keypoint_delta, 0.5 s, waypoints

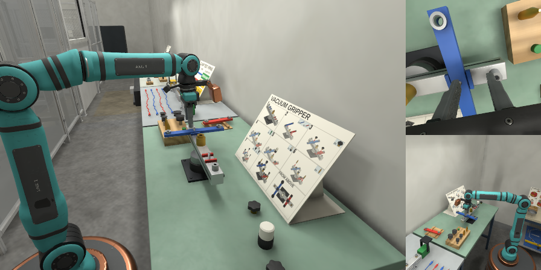R -65 349 946, 0 100 0, -26 0 97, 42. Camera 513, -1 41 91, 100 2 0

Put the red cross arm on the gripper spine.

R569509700504501503494500500
